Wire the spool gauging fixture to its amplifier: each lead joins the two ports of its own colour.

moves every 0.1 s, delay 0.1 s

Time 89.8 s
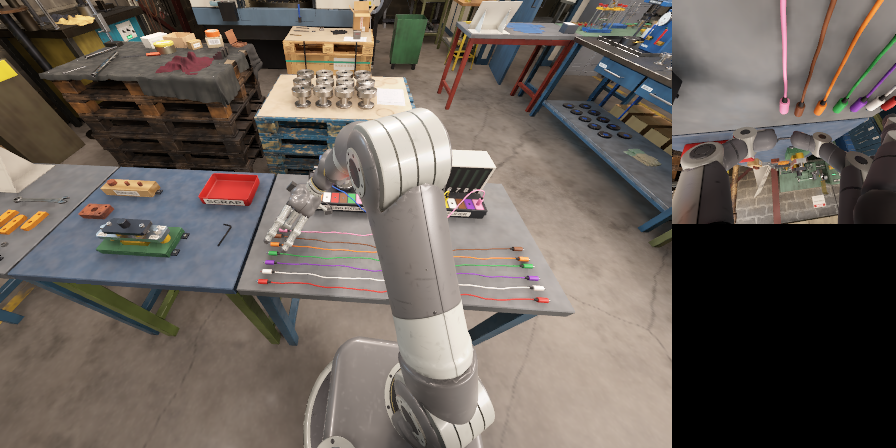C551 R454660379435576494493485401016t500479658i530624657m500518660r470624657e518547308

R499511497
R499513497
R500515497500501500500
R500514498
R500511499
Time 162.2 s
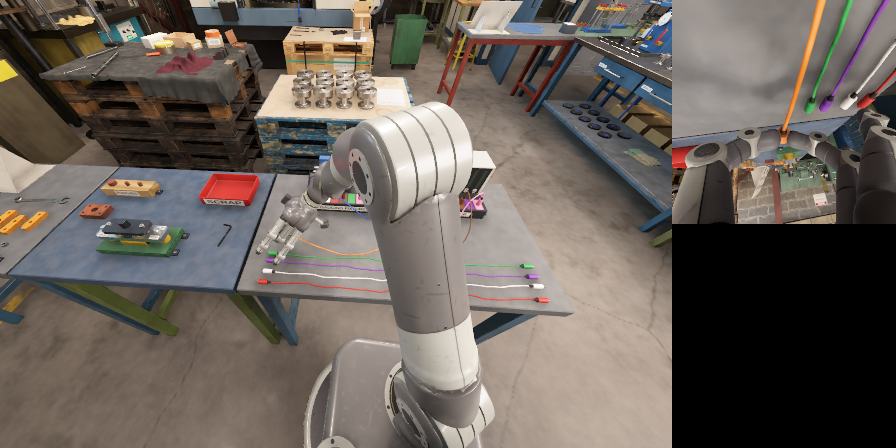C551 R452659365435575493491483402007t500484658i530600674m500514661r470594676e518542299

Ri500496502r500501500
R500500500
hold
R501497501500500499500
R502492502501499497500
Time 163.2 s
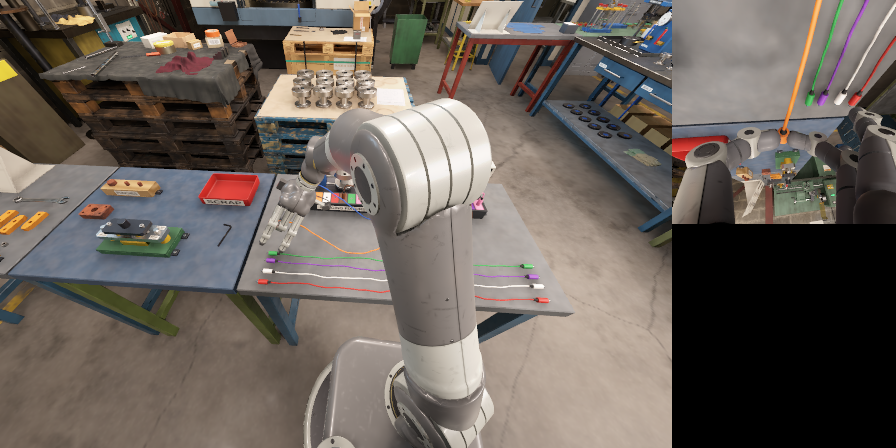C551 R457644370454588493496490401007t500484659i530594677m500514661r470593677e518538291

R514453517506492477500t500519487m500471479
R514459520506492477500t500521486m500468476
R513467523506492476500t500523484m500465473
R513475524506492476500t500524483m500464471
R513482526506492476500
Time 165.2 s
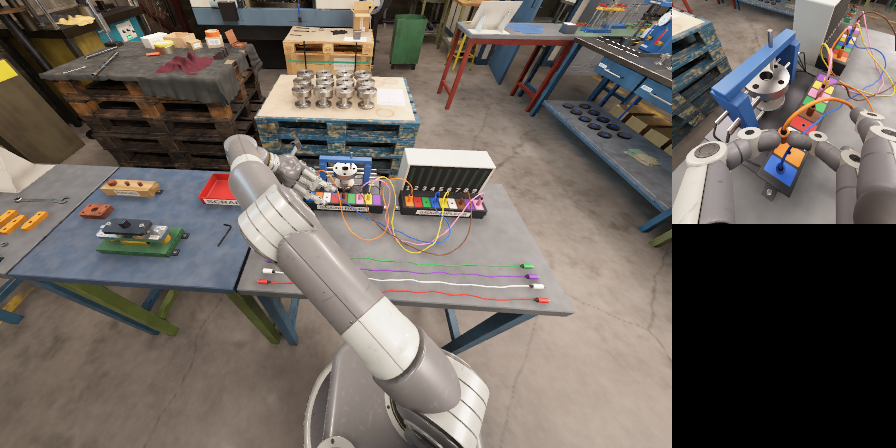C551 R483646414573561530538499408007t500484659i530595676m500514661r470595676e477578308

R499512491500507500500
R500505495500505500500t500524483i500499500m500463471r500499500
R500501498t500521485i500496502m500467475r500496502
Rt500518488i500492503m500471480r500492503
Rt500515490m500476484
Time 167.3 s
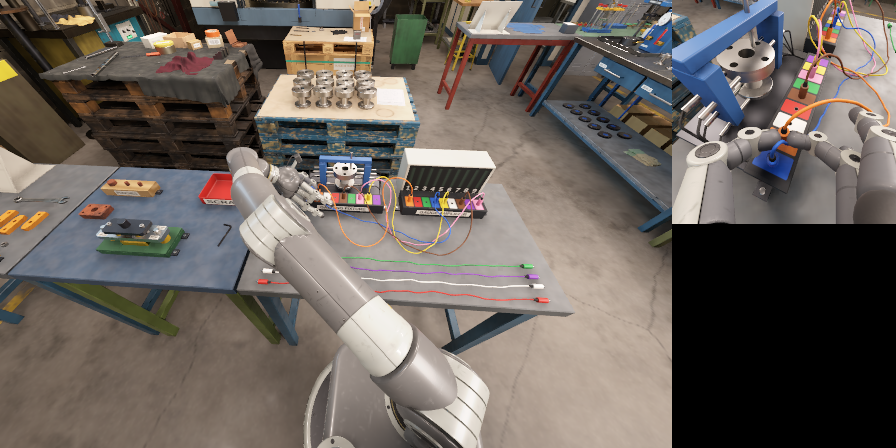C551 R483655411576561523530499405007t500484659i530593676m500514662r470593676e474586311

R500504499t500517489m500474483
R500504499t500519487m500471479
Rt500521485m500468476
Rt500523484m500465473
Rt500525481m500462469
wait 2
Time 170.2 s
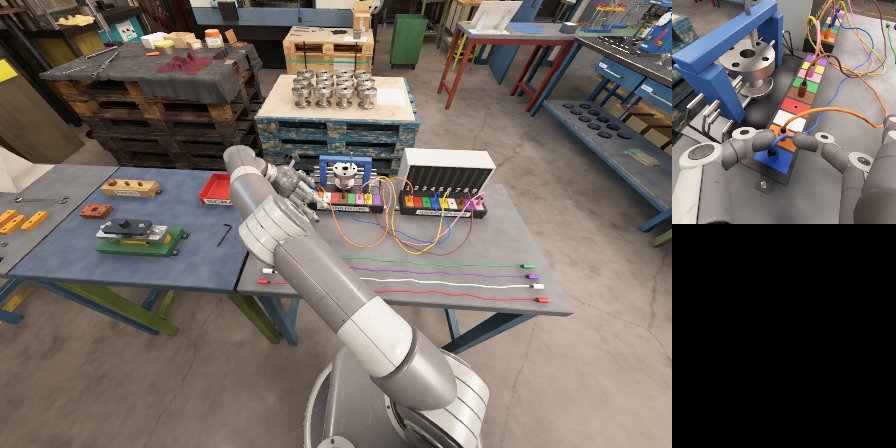C551 R481651410576562523529499404019t500478658i530625657m500521660r470624657e475585310

R502460500
R504450500
R503444499500500502500
R499447493498502508500
R496457486497505515500
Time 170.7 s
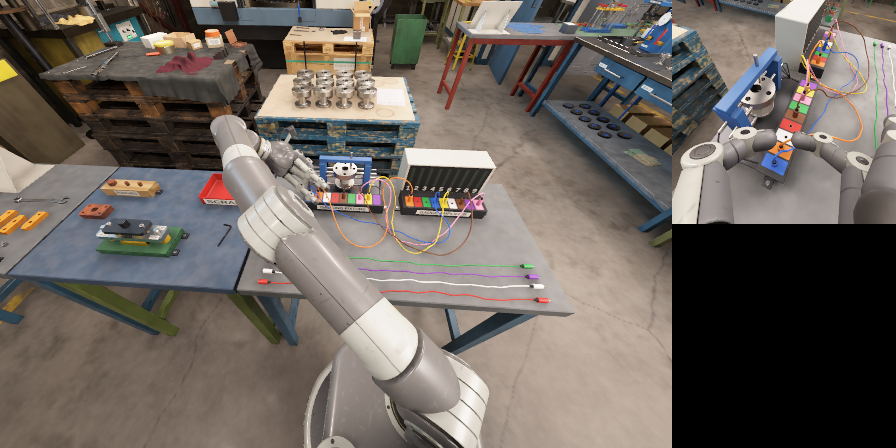C551 R481625409573564522529500404017t500479658i530625657m500519660r470625657e479575307

R493477482496507521500e524472500
R490494479495507524500
R490501479494507524500
R489502478494507524500
R489503478495507525500
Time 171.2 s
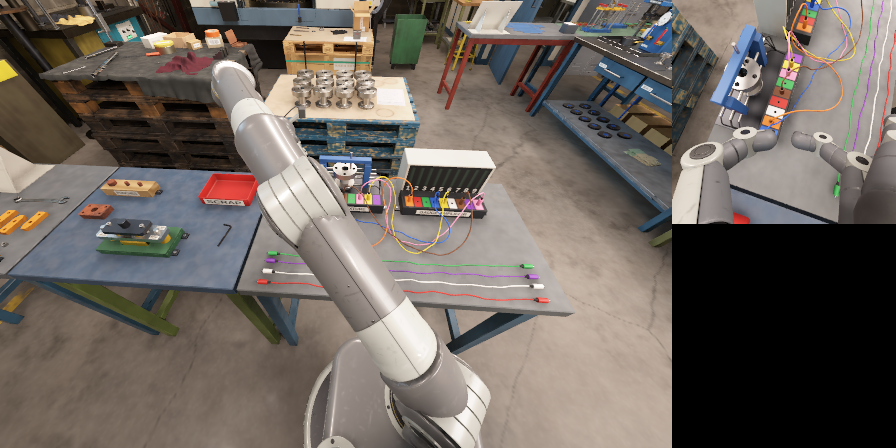C551 R475618398544590508517501401016t500479658i530625657m500519660r470625657e492559305

R489502478495507525500
R489502477495507525500
R489503478494507525500
R489503477494507526500
R490504478495507526500
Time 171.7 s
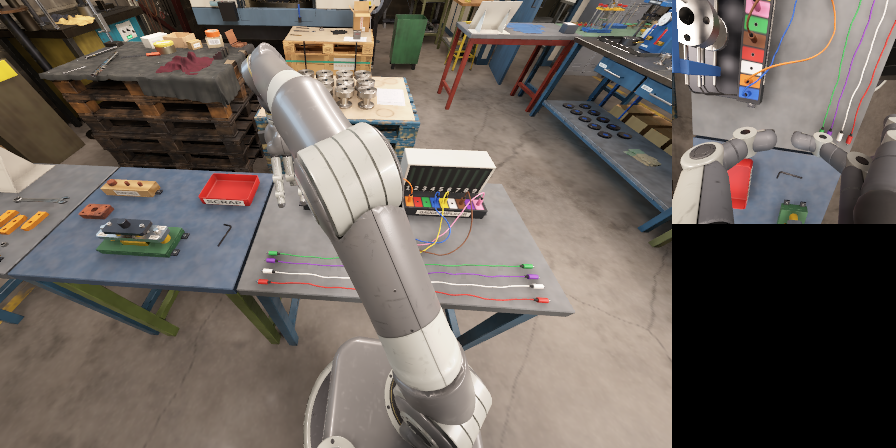C551 R468619386499600496504496400016t500479658i530625657m500519660r470625657e508544296

R490505477495507525500
R489508476495507525500
R487517472495506525500
R485528469495506523500
R483541468496505518500
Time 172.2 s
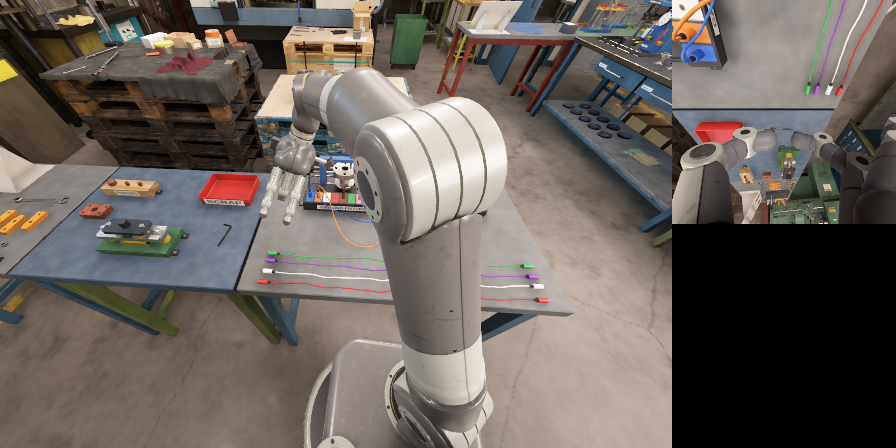C551 R460625372453588491495487401016t500479658i530625657m500519660r470625657e521536287

R484550469497503513500
R486552473498502508500
R489550477
R491543481
R494533486
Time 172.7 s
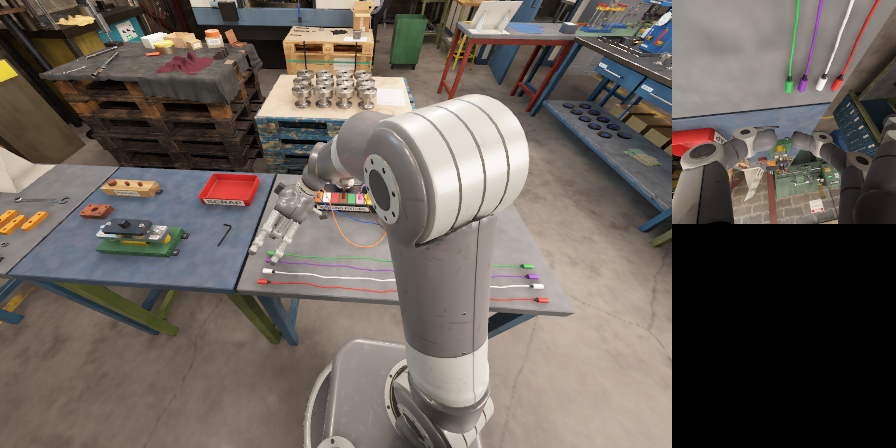C551 R452648358439578490493482402016t500479658i530625657m500519660r470625657e520537288

R497521491
R498512495
R499506497
hold
hold
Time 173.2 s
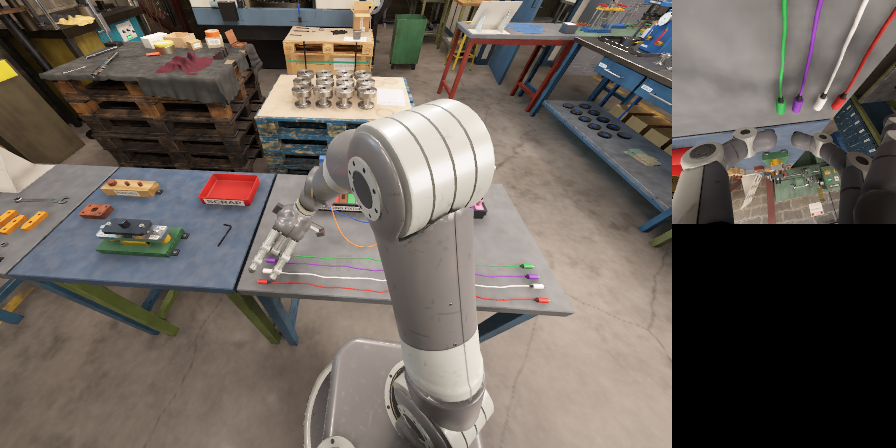C551 R450659353439578490493482402016t500479658i530625657m500519660r470625657e517538291

hold
R500504500
R499508499
R499511499
R499513499501500500500
R499515499
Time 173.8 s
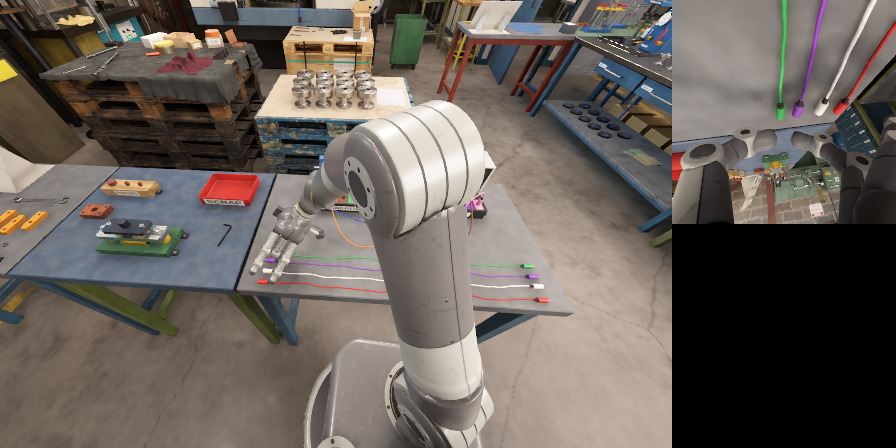C551 R449662353439579490493482402016t500479658i530625657m500519660r470625657e516539293

R500515499
R500514500
R500512501
R501509503
R501506505
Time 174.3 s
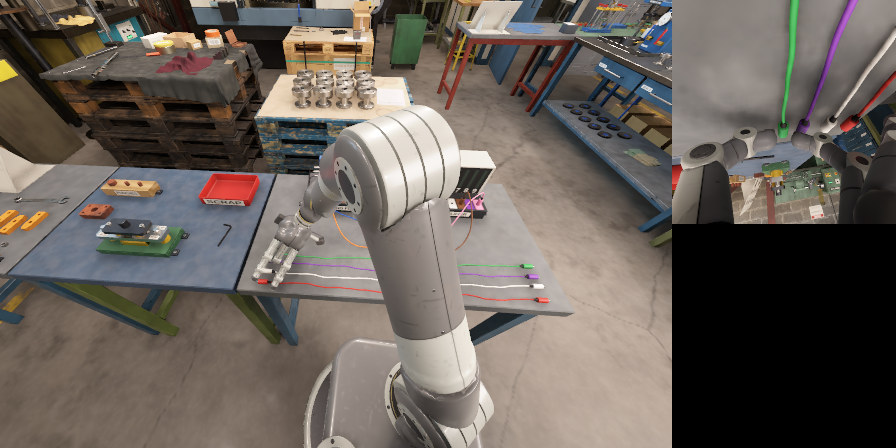C551 R449670353439579490493483402016t500479658i530625657m500519660r470625657e514543298

R500503504
R500502503
hold
hold
hold
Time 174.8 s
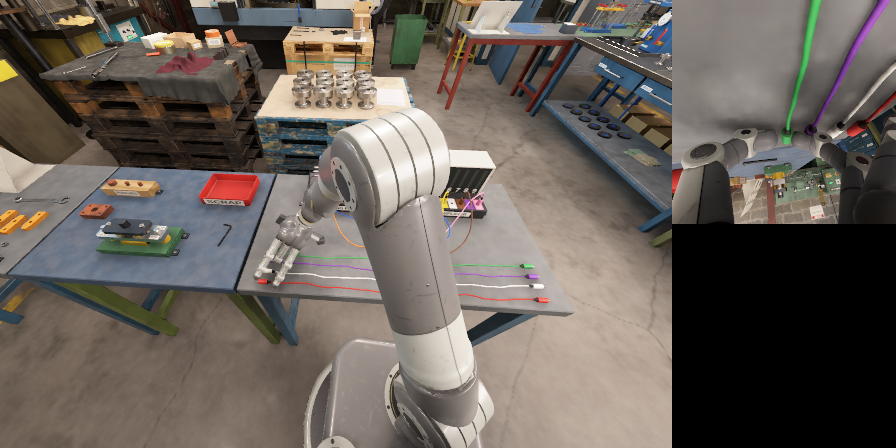C551 R449671355439579490493483402016t500480657i530625657m500519660r470625657e513544299

Rt500503500
hold
Rt500503500
Rt500503500
Rt500503500
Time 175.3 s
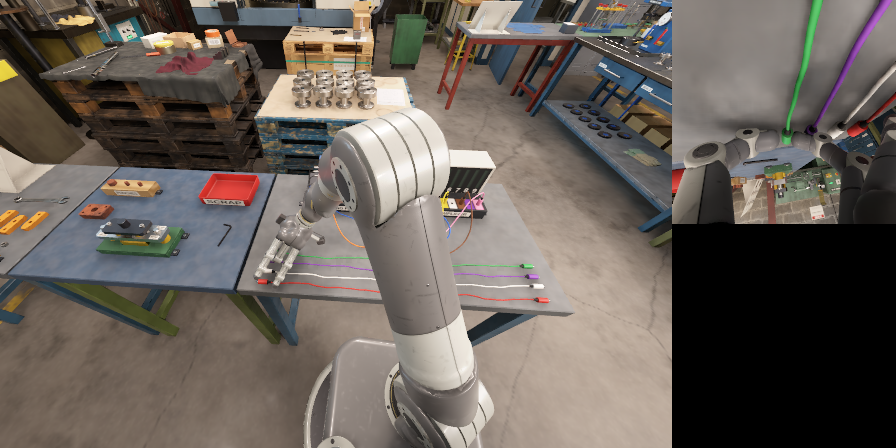C551 R449671355439579491493483402013t500483657i530625657m500519660r470625657e513544299

Rt500503500
Rt500503500
Rt500503500
Rt500503500
Rt500503500
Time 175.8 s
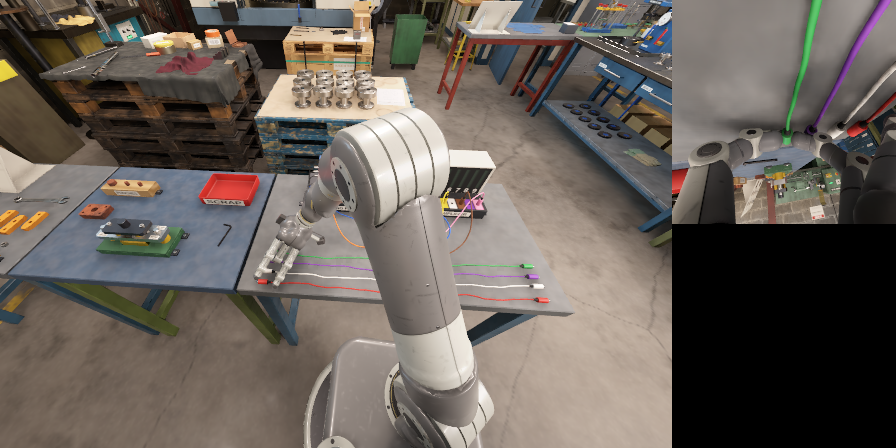C551 R449672355439579490493483402009t500487657i530625657m500519660r470625657e513544299

Rt500503500
Rt500504497i500498502m500489495r500499501
Rt500512491i500493506m500476486r500496504
Rt500519484i500493506m500465475r500492507
Rt500521484i500492506r500491507
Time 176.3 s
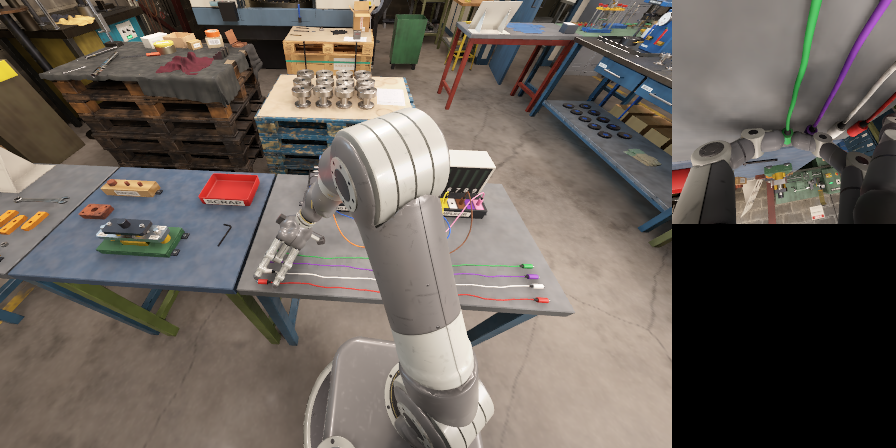C551 R449672355439579490493483402007t500488658i530623659m500519660r470623658e513544299

R500499500i500492506m500464474r500492506
R500496500t500522483i500492506r500492506
R501492500i500492505m500465474r500492505
R504487499t500519486i500492505m500468479r500492505
R506483499t500516489i500492505m500473483r500492505
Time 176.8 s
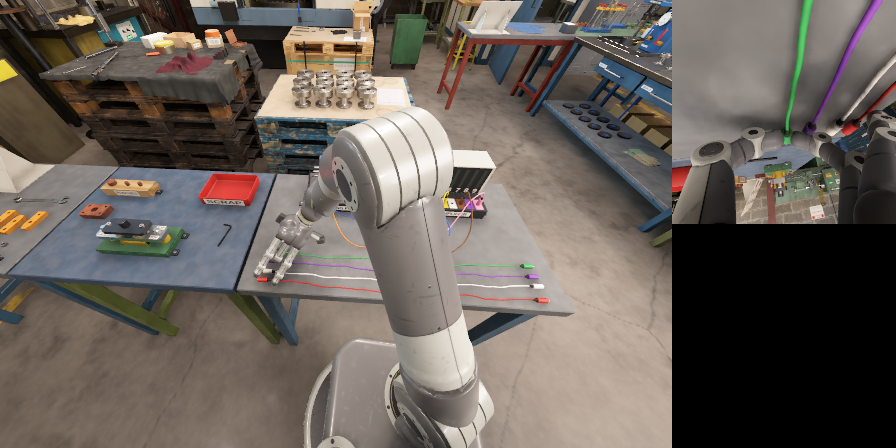C551 R449670355439579490493483402007t500488658i530610668m500518660r470610668e514543298

R507480500t500513491i500492505m500477487r500492505
R507481499t500511492i500492505m500481489r500492505
R507484499i500494503r500496502
R505489500i500497501r500500499
R503494500
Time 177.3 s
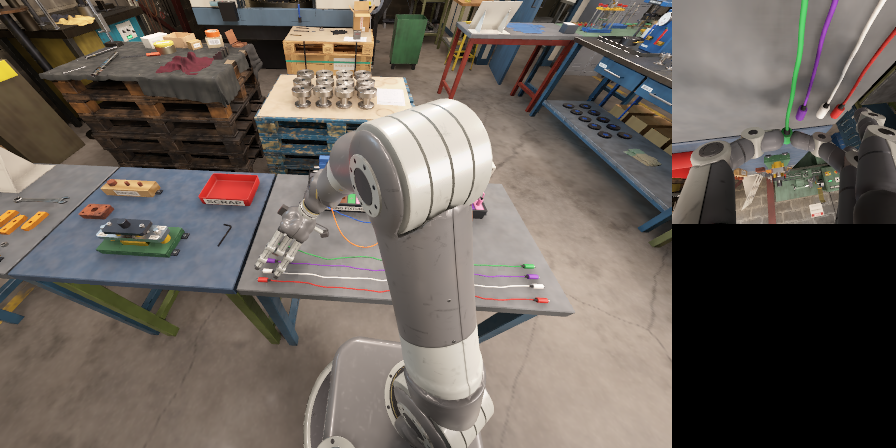C551 R453660354439579491493483402007t500488659i530599675m500518660r470599675e518539292

Ri500499500r500499500
R501500500i500498501r500496502
hold
hold
R503494502501499498500
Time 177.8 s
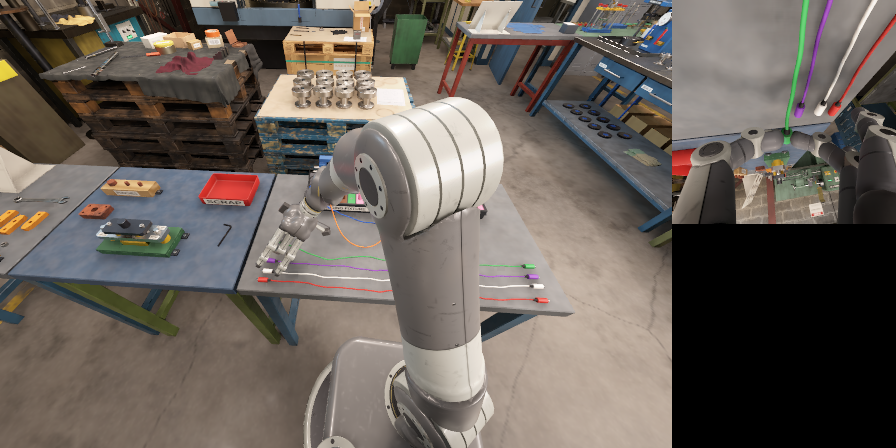C551 R454659354439579491493483402007t500488659i530596676m500518660r470597676e519538291

R506487505502498495500
R510478507503497491500
R514471510504495487500
R519460515505494483500t500512492i500499500m500479488r500499500
R523453518506493480500t500515490m500476485
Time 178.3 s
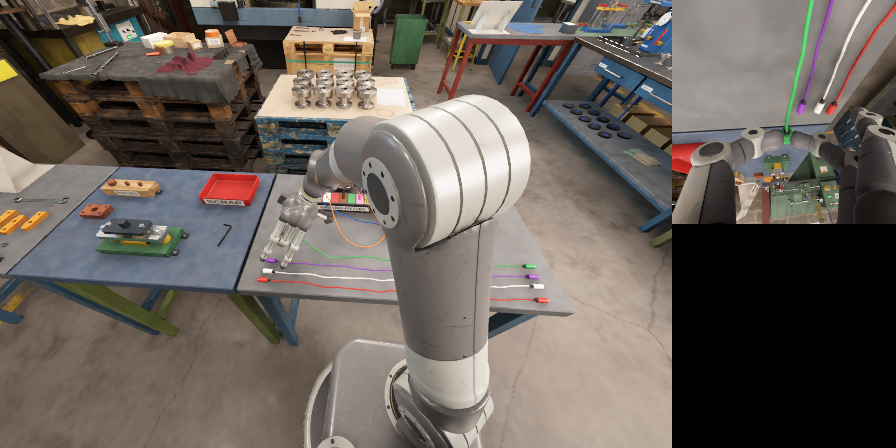C551 R460648358453588492497489401007t500488659i530595676m500518660r470596676e521535284

R525453520507492478500t500517488m500473482
R526457523507492476500t500519486m500469479
R527464527507492476500t500521484m500467476
R528472529507491476500t500523482m500464473
R530481532507491476500
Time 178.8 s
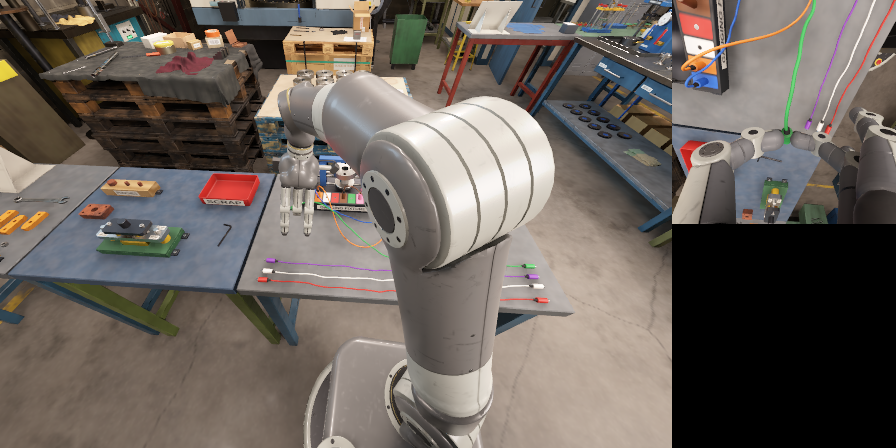C551 R475625371493600500510501401007t500488659i530594677m500518660r470595676e517535283

R530488534508492476500
R531493536508492476500
R531495537508492476500
R531496537507491476500
R532496537508491476500
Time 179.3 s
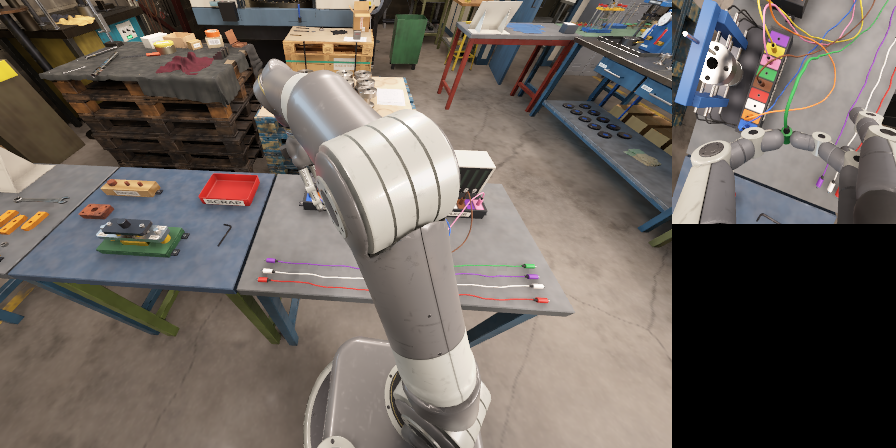C551 R491620388530594514526507404007t500488659i530594677m500518660r470595676e509540289

R532497537508492477500
R532499536508492477500
R531510535508491477500
R528522532507492479500
R519534521505495485500e475521509
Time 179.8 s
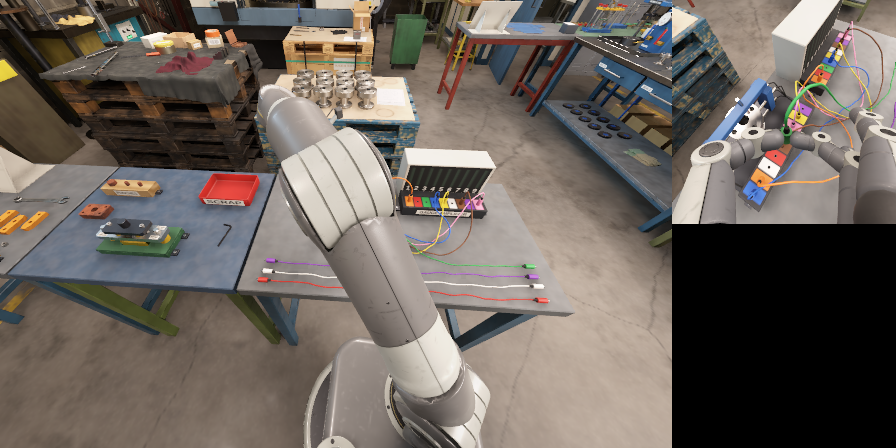C551 R511620410564568535545504411007t500488659i530594677m500518660r470595676e497550297

R508542509502497493500e464526500
R503545501501499497500e456533495
R501547496501504498500e455540498
R500545492501509499500e462542503
R499532490500512500500e473536505
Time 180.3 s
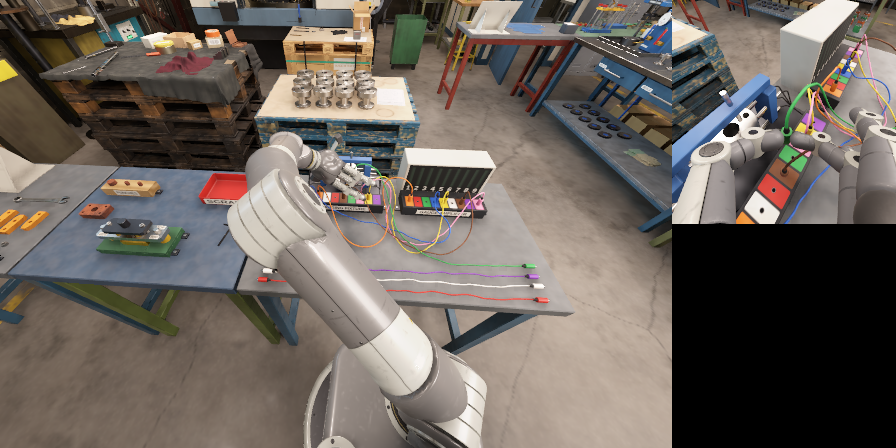C551 R515643413572559536544502410007t500488659i530594677m500518660r470595676e476569297

R499517489500511500500e483527505
R500508492500508500500e490518503
R500504496500505500500t500522483i500499500m500466475r500499500e494511502
Rt500519486i500495502m500470480r500495502e497505501
Rt500516488i500492503m500474484r500492503
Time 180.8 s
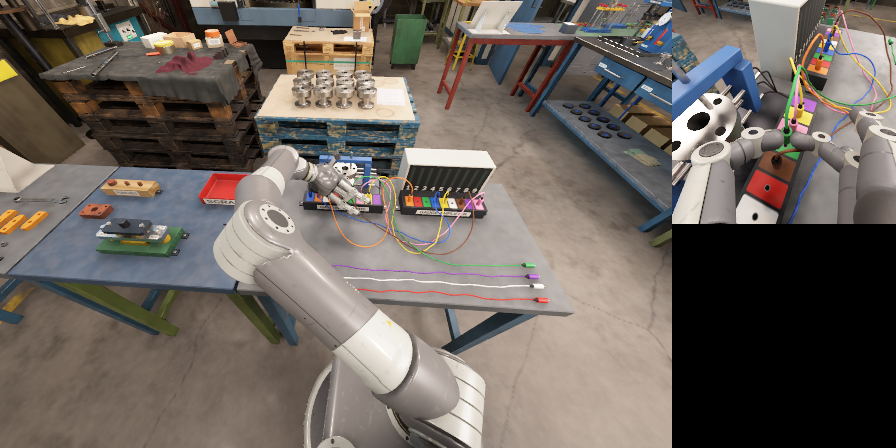C551 R514651409577559525529502404007t500488659i530593677m500517660r470594677e470578299

Rt500513491i500494502m500479488r500494502
Ri500499500m500481489r500499500
R500501500i500504499r500504499
R500504499500500499500i500506498r500505498e495507499
R500506499501500498500e491512497
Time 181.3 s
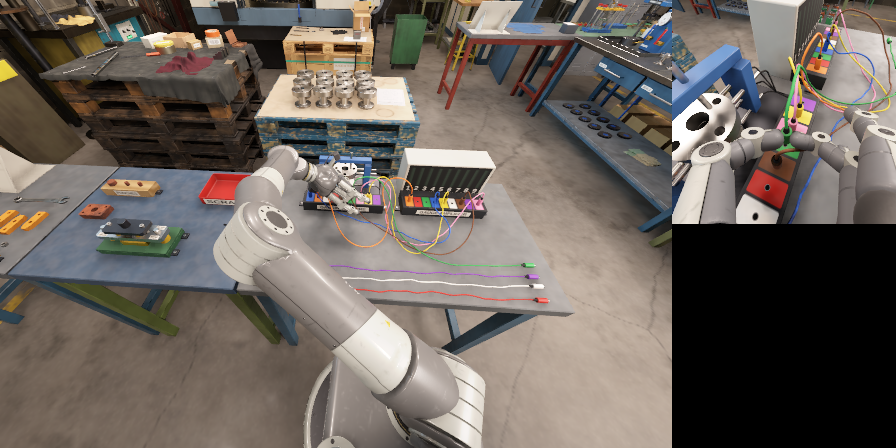C551 R514651409577559525529502404007t500487659i530590678m500517660r470591678e470579299

R499507500502500498500i500503499r500503499e491513497
R499506500501500498500e492512498
R500506500e493511498
R500505500e494509498
R500504500e495508498
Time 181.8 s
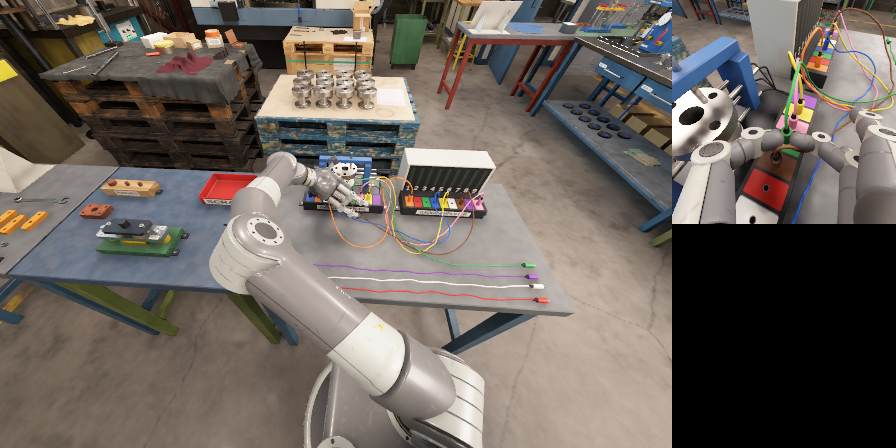C551 R514655409579556526529503404007t500487659i530594677m500517660r470594677e465586297

R500504499e495508498
R500504499t500514490m500478487e495508498
R500505500t500516488m500475484e496508498
R500505500t500519486m500471481e496508499
Rt500521485m500468478e496508499
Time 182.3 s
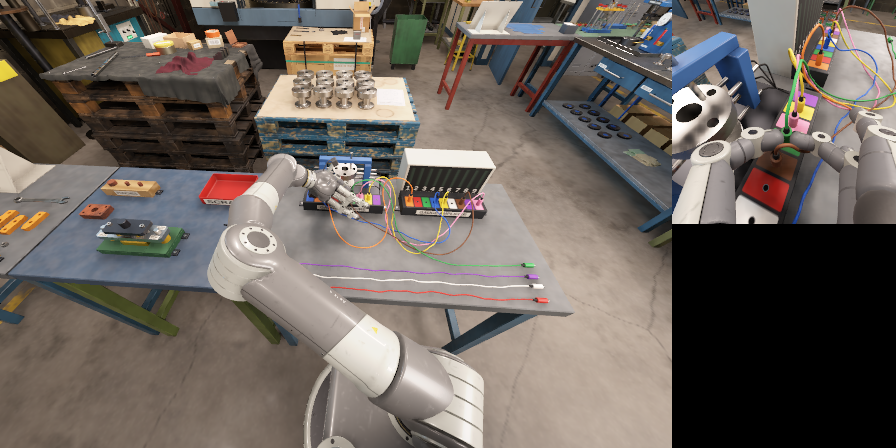C551 R514655409579556526529503404007t500487659i530594677m500517660r470594677e463589297

Rt500523483m500465475
Rt500524481m500464472
R500504499
Rm500464473
hold
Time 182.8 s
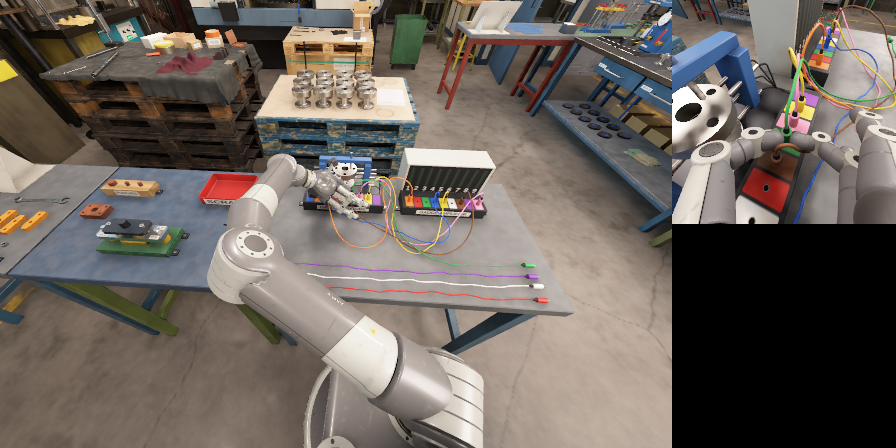C551 R514656409579556526529503404007t500487659i530594677m500517660r470594677e462591296

R500505499
R500506499e497507499
R500507499e495510498
R500508499e495510498
R500509499e496509499
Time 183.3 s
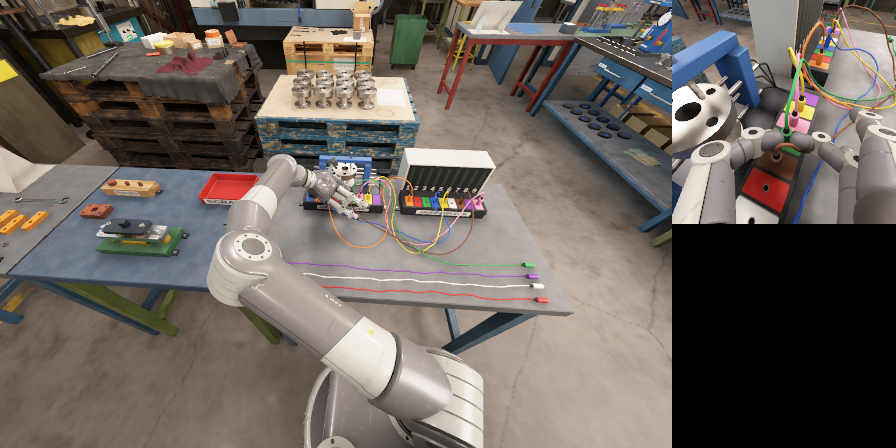C551 R514656410579556526530503405007t500487659i530594677m500517660r470594677e461593296

R500510499e496510499
R500510499e496511499
R501511499e497509499
hold
hold
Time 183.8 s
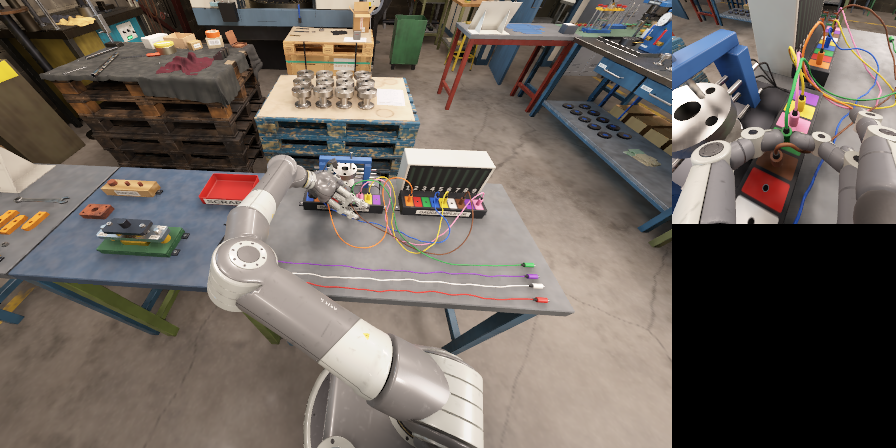C551 R514657409578556526530503405007t500487659i530594677m500517660r470594677e460596295

hold
hold
hold
R500503500500501500500t500520484i500505497m500468478r500505498e497509499
Rt500508492i500517491m500482490r500517491e496512499
Rt500495498i500524486m500497498r500522487
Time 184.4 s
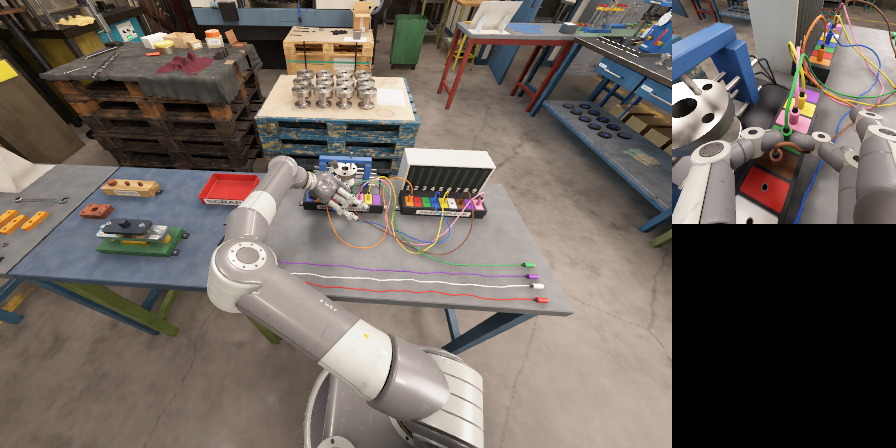C551 R514657409578557526529504404007t500487659i530597675m500517660r470597675e459598295

R500502500500500499500t500492499i500521486m500502500r500518488
R499499500t500492499i500512490r500514489
R497493499t500493500r500510492
R496487498t500497500i500509492m500502501
R495481498t500499500m500501500
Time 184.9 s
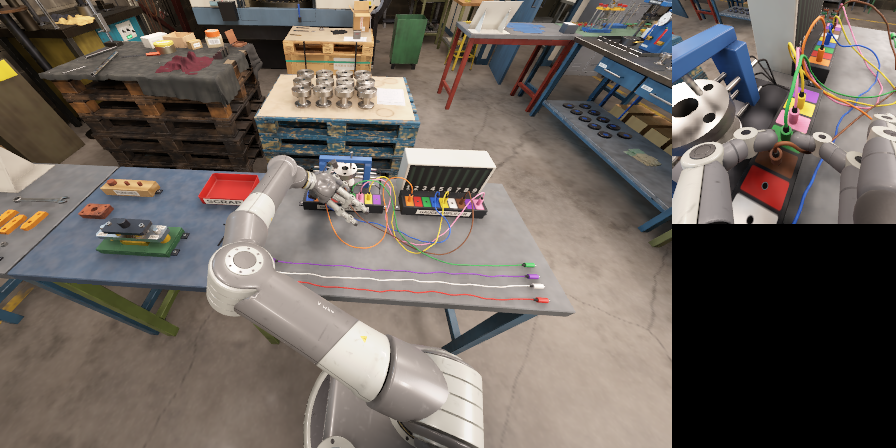C551 R513656409578556526530503405017t500478658i530617663m500519660r470623658e458597293

R495475499t500501500i500508493
R498468500i500503497
R502461501m500499499
R504451500m500499500
R507444499499501500500
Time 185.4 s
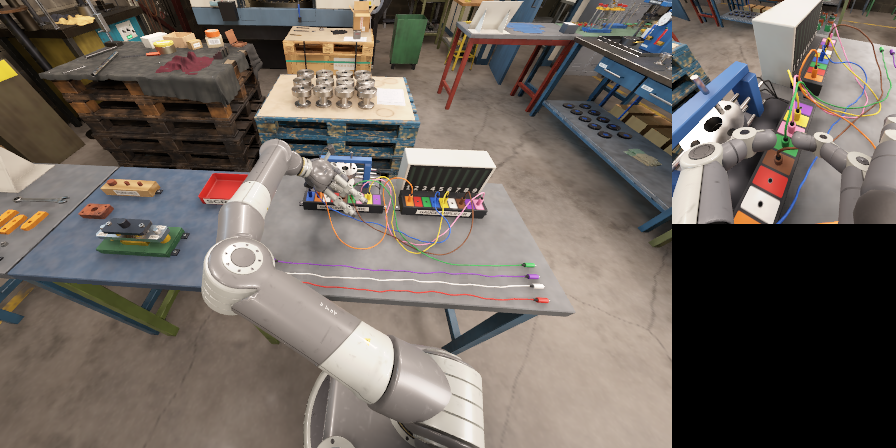C551 R512638408578556526529503405017t500479658i530625657m500519660r470625657e461588292

R519447494499502501500
R534457487498503502500i500499501
R546476479497504503500
R552493474497505503500
R554501473497505503500
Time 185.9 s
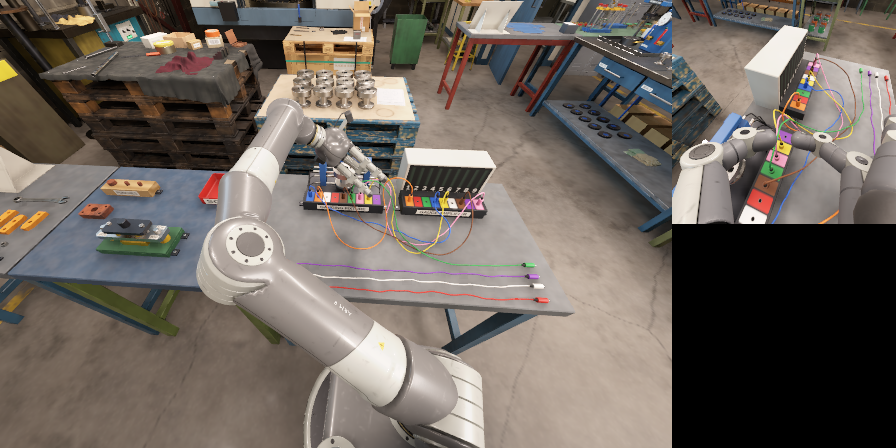C551 R528617401577560520525501403016t500479658i530625657m500519660r470625657e468573288

R555503472497505504500
R555503472497506504500
R555503472496506504500e517479500
R555502472496505504500e519478502
R556502472497505504500e520480503
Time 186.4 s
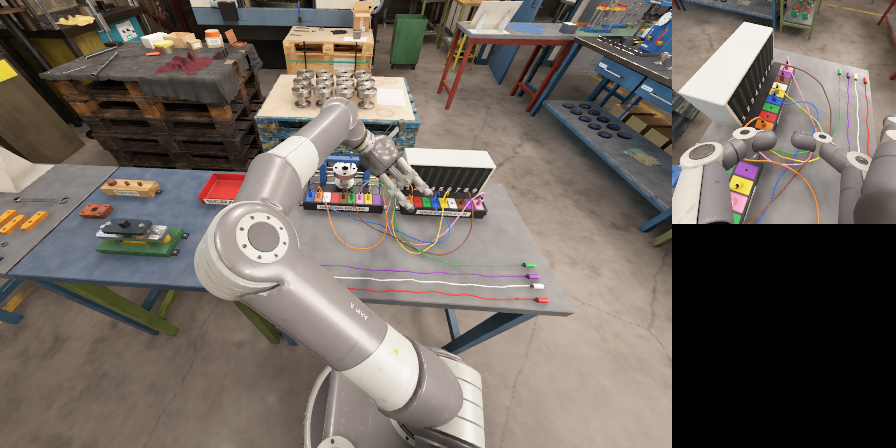C551 R559619386573567509516496401016t500479658i530624657m500519660r470625657e476562287

R555502472497506504500e521483506
R554503472496505504500e522484508
R555503473496505504500e524484509
R555502472497505503500e526485511
R555502473497505503500e528486512
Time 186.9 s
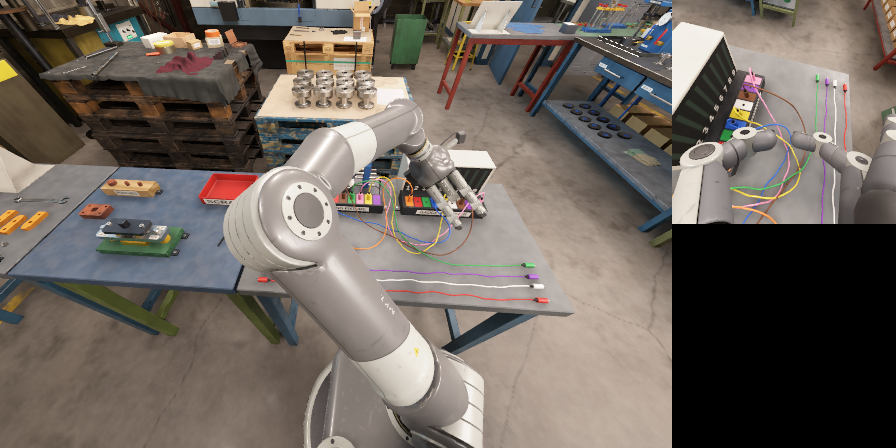C551 R589620370568573498507491401016t500479658i530624657m500519660r470625657e490552291

R554503473497505504500e530487514
R554506473497505504500e531489516
R554511473497505503500e531492517
R551519474497504503500
R548527476498503503500
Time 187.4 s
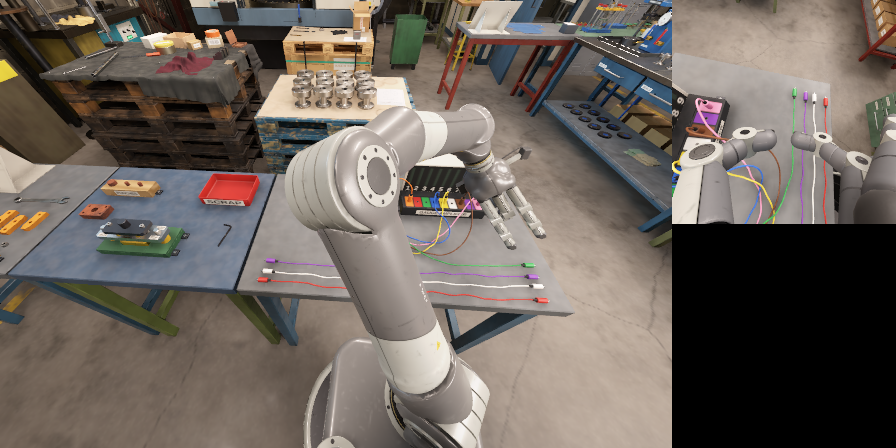C551 R619625355562577487498485401016t500479658i530624657m500519660r470625657e507547300

R543535478499502501500
R537542481499502501500
R530547485
R524547488
R517540491
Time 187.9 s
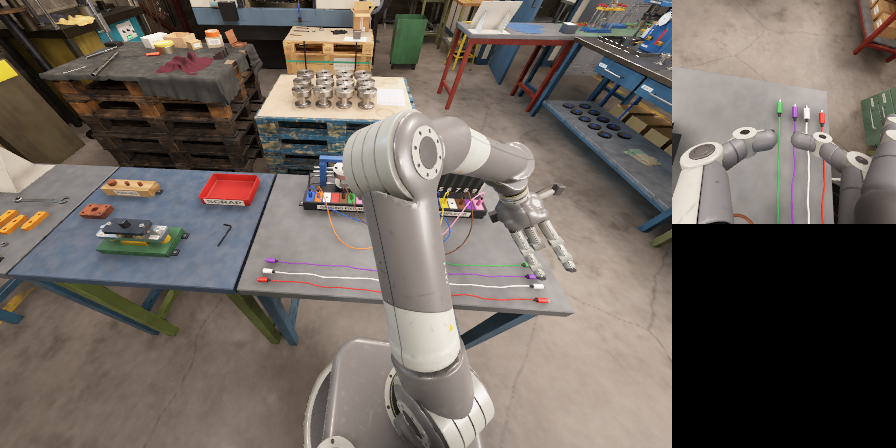C551 R640646344559579482495482402016t500479658i530624657m500519660r470625657e521552315

R512531494
R507521496e510505508
R504512498
hold
R500501500
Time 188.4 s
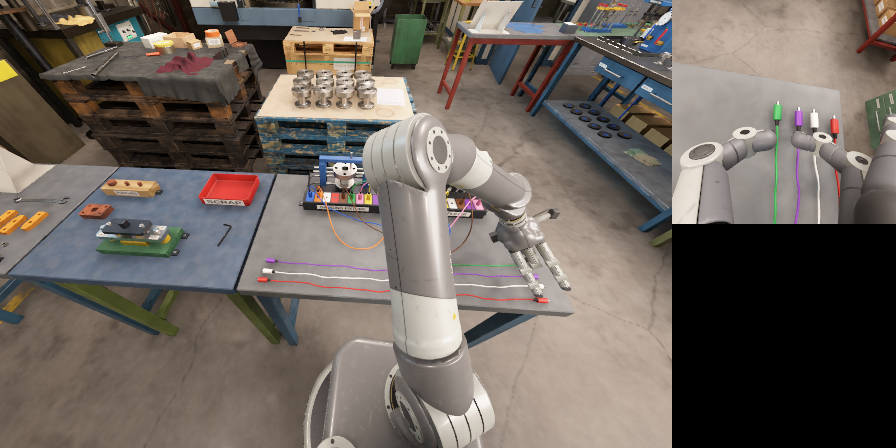C551 R645659341559579483495482402016t500479658i530624657m500519660r470625657e526555320

hold
hold
R503503500
R506505500500500501500
R509507501
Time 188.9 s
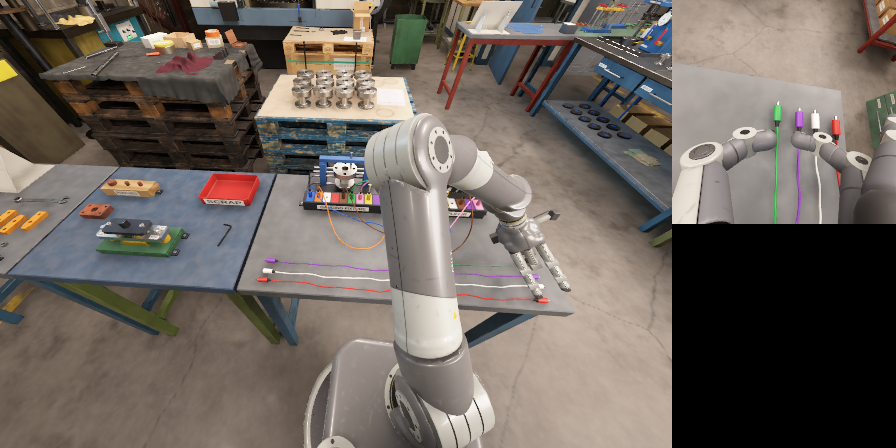C551 R647660341559579483495482402016t500479658i530624657m500519660r470625657e527556320

R510508501500500501500
R511509500500500502500
R512509500501500502500
R513510500501500502500
R510511501
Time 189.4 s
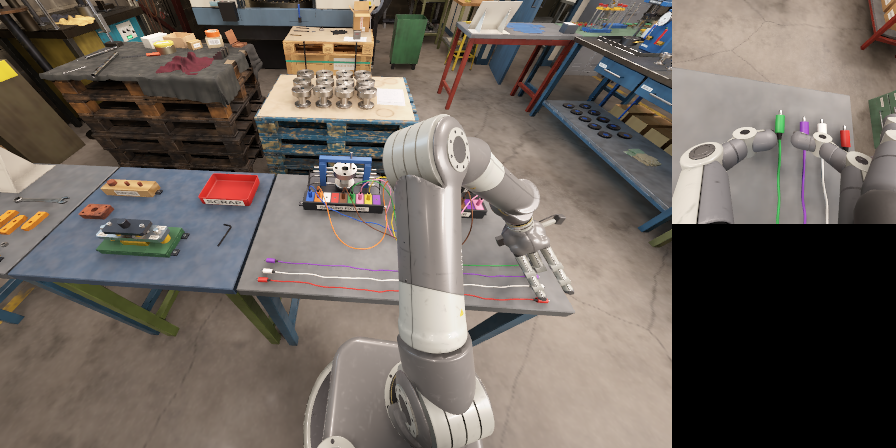C551 R653665341556581483495482402016t500479658i530624657m500519660r470625657e535557323

R507512500500499501500
R504511500
R502509500
R500507500
R500505500
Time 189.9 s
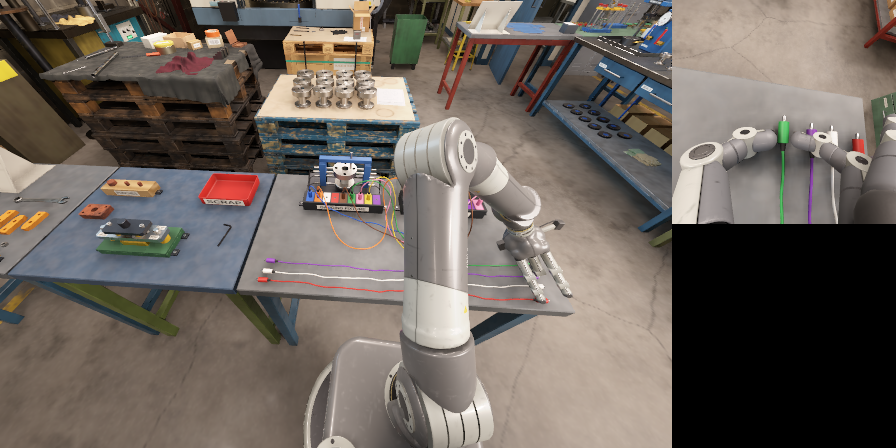C551 R655671341556581483496482402016t500479658i530624657m500519660r470625657e539560326

R500504500
hold
Rr500499501
hold
Rt500499501
Rt500503501m500496500r500500499
Rt500504501m500495500
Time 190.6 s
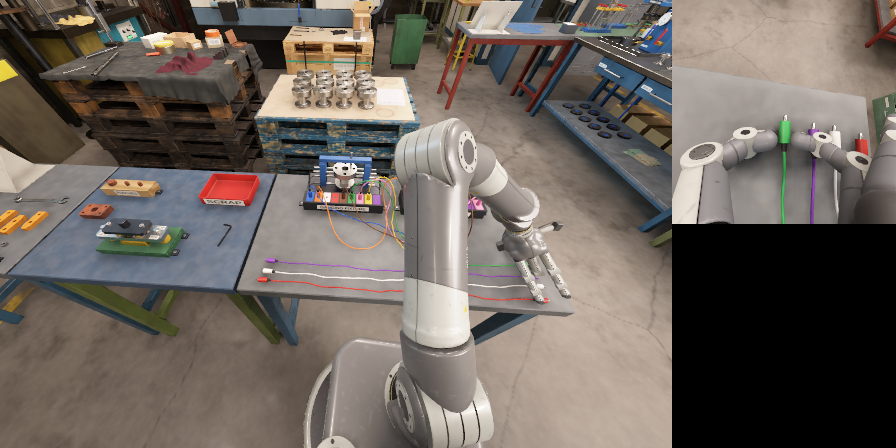C551 R655672342556581484496483402015t500480657i530624657m500518660r470624657e539560326

Rm500495500
Rt500504501m500495500r500501499
Rt500502499m500494497
Rt500510493i500495504m500480487r500498501
Rt500518487i500493506m500469476r500495504
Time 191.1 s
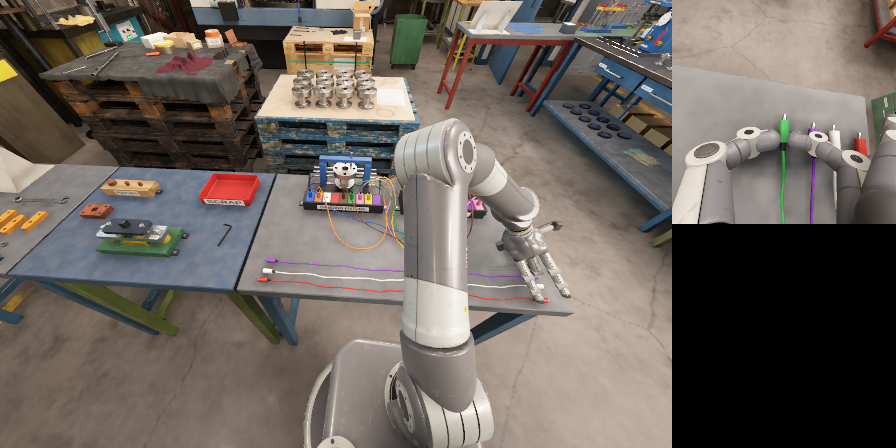C551 R655671342555581483496482402008t500483658i530623658m500514660r470623659e539560326

Rt500521485i500492506m500466473r500491507
R500502500501500500500t500523484i500492506m500464472r500490508
R501501501i500492506r500489508
R501499501i500492505r500490508
R499495501i500492505r500490507
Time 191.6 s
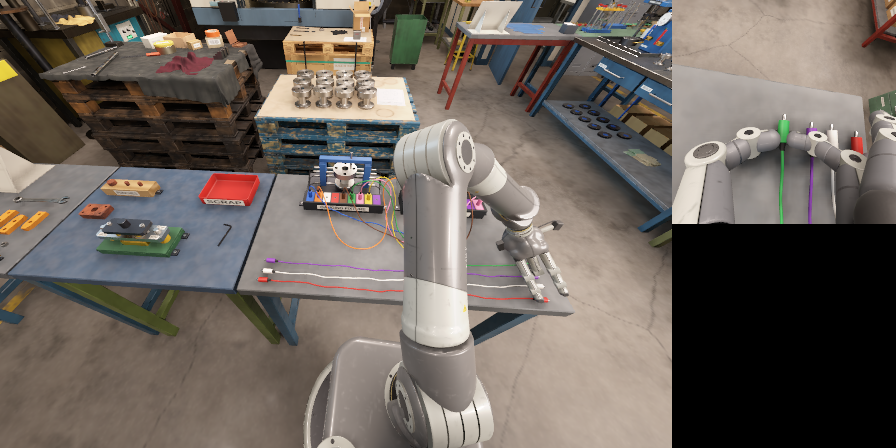C551 R655671341555582481496480402007t500483658i530611668m500513661r470616664e539561327

R497491501i500492505r500492506
R496485500i500492505
R494481500t500521485i500492505m500468475r500494504
R492481500t500518488i500491504m500472480r500494504
R493483501t500515490i500491504m500477484r500495503
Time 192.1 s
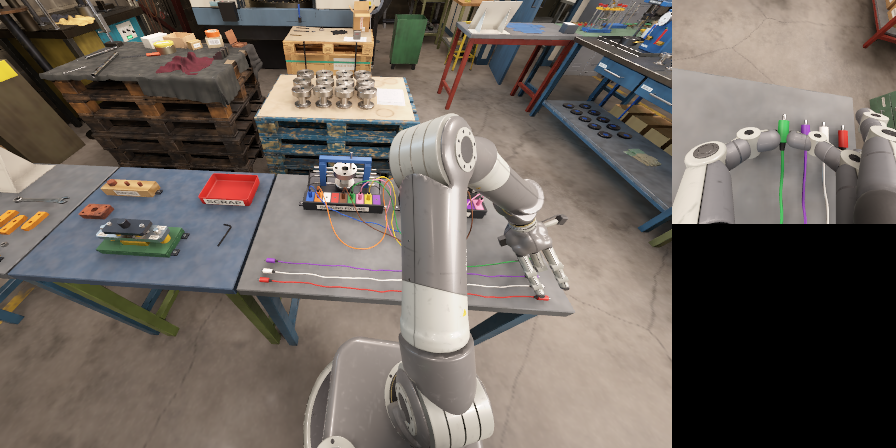C551 R652663342555582484496483402007t500483658i530598675m500513661r470606672e535556322

R495488501t500512493m500481488r500498501
R496493500i500496502r500501499
R498496500i500499500r500501499
Ri500501499r500499500
hold
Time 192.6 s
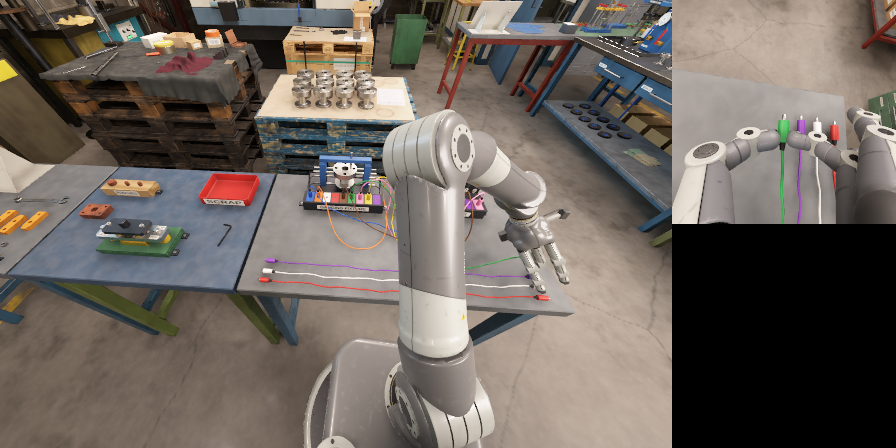C551 R650659342555582484496483402007t500483658i530592678m500513661r470604673e533554320

Ri500502499r500497502
R499500500r500496502
R497495502501501502500e504493493
R494488505503503505500r500499500
R490478508505504508500r500499500
R485470512507506511500r500498501
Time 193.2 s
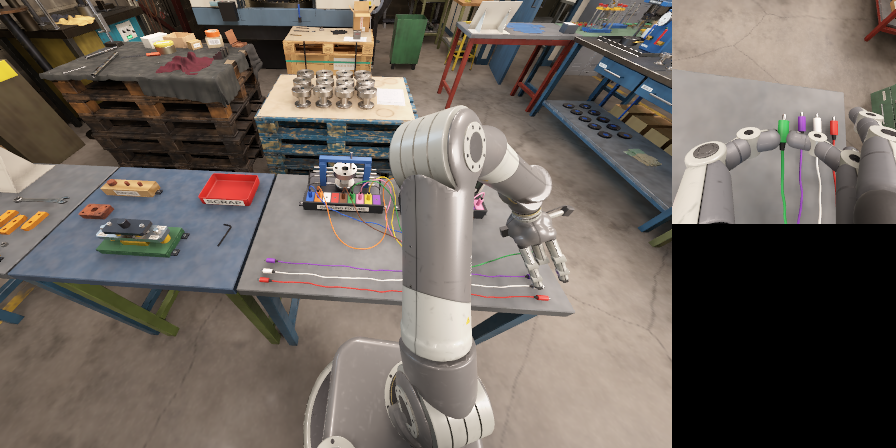C551 R647654344549586485494486401007t500483658i530594677m500513661r470599675e535549314

R480461517509508515500t500513492i500501500m500480487r500497501
R477455520510509519500t500515490m500476484r500497501
R475453522511510521500t500517489m500473481
R473456525512511521500t500520487m500470478r500499500
R472464528512511521500t500522484m500467474
